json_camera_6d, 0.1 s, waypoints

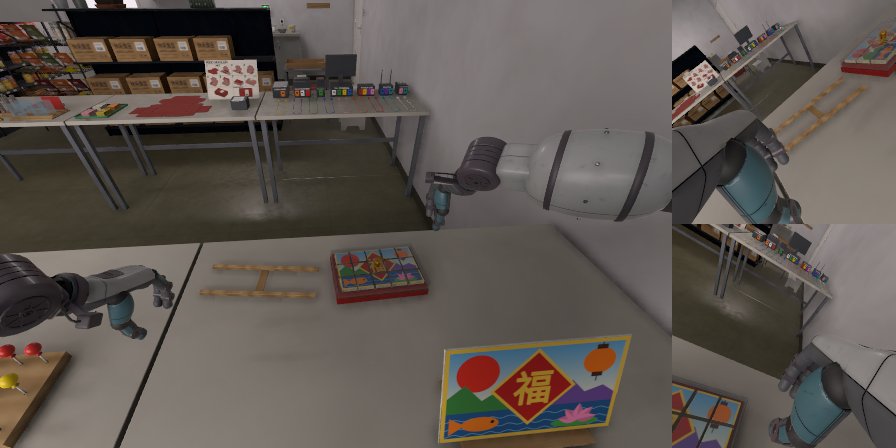R 280 -18 794, -3 79 62, 9 -61 79, 40, tips 21 28 154, 29 89 155, 6 88 155. L -391 194 594, 0 78 63, -17 62 -76, 52, tips 21 -22 153, 30 -94 155, 6 -95 155. Base. Camera 681, 0 -77 -63
{"right": {"position": [0.280, -0.018, 0.794], "rotation": [-0.996, -0.077, 0.050, 0.087, -0.613, 0.785], "gripper": 0.040, "thumb": [0.021, 0.028, 0.154], "index": [0.029, 0.089, 0.155], "middle": [0.006, 0.088, 0.155]}, "left": {"position": [-0.391, 0.194, 0.594], "rotation": [0.985, 0.108, -0.132, -0.171, 0.622, -0.764], "gripper": 0.052, "thumb": [0.021, -0.022, 0.153], "index": [0.030, -0.094, 0.155], "middle": [0.006, -0.095, 0.155]}, "base": [0.000, 0.000, 0.000]}

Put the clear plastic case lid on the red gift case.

{"done": true}
